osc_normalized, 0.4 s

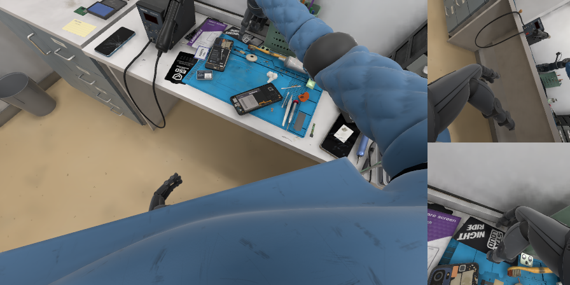R 773 -317 779, 10 22 -97, 54 -83 -13, 40, tips 17 7 124, 27 83 125, 6 44 75, -13 40 66. L 266 69 639, 24 -97 8, -91 -19 37, 96, tips 17 13 122, 29 -106 123, 6 -107 125, -18 -107 121. Head -15 66. Camera 161 -15 1218, 39 -11 -92, -26 -97 0

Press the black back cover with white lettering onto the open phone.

[0.010, 0.015, -0.069, 0.000, 0.000, 0.000, 0.14, 0.000, 0.000, 0.000, -0.001, 0.006, 0.001, 0.000, 0.000, 0.000, 0.000, 0.000, 0.000, 0.000, 0.000, 0.000, 0.000, 0.000, 0.000, -1.00, 0.000, 0.000, 0.000, 0.000, 0.000, 0.000, 0.000, 0.000, 0.000, 0.000, 0.000, 0.000, 0.000, 0.000]
